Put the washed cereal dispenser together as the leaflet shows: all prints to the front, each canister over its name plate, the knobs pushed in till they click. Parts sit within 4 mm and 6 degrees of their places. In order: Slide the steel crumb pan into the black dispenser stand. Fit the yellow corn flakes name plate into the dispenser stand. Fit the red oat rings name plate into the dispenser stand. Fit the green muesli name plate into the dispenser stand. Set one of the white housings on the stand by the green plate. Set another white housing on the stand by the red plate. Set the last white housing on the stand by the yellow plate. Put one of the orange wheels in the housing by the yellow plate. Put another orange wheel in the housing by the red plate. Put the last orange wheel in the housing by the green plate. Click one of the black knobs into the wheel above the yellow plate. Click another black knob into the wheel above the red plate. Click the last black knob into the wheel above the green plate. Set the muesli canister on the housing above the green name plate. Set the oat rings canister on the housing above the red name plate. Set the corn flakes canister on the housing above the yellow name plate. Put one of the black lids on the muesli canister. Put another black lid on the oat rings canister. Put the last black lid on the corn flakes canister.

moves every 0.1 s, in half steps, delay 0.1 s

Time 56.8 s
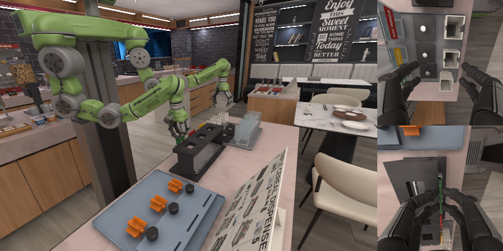C523 R488592443505599512416498554000t519494646i518508646m482508646r482494645e413559432 L558582545500600500416500554084t518550647i518450647m482450647r482550647e486540527

R493500493497500502500
R497502499490500506500
R502506506483500511500
R502508506483500511500i500456465r500539470
R499508503
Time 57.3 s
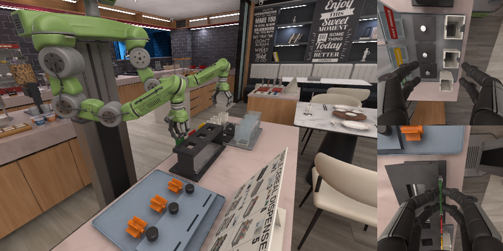C523 R487593443499600504416497554000t519494646i518508646m482508645r482494645e416556434 L558582546500600500416500554084t518550647i518450647m482450647r482550647e486540527

R497508502
R496510500
R496510500
R497510499
R497510499
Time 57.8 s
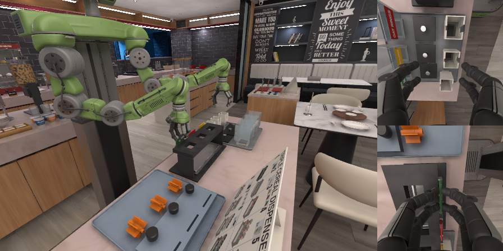C523 R487596443498600502416497554000t519494646i518508646m482508646r482494645e416558434 L558582545500600500416500554084t518550647i518450647m482450647r482550647e486540527

R497510499
R497510499
R497508499
R497504499
hold
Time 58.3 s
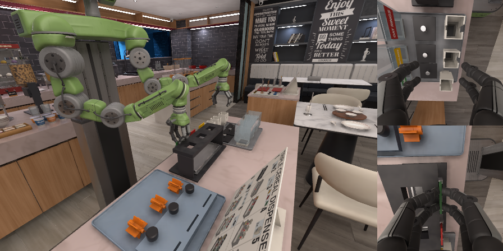C523 R488598443498600501416497554000t519494646i518508646m482508646r482494645e416559434 L558582545500600500416500554084t518550647i518450647m482450647r482550647e486540527

hold
R497500499
hold
hold
hold
R497498499
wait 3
Rt500527482i500459470m500462473r500536475
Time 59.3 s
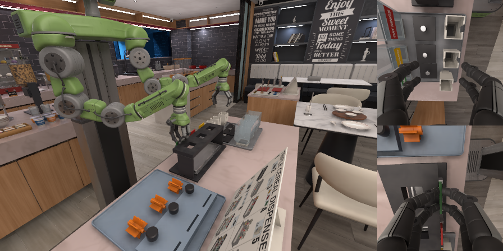C523 R488598443498600501416497554000t519494646i518508646m482508646r482494645e416559434 L558582545500600500416500554084t518550647i518450647m482450647r482550647e486540527

R497500499t500513493i500479489m500481490r500518491
R494504499t500499500i500499500m500499500r500501500
Ri500501500m500501500r500499500
Rt500499500i500501500m500501500r500499500
Rt500498499i500501499m500501499r500499499
Rt500496500i500503500m500503500r500497500
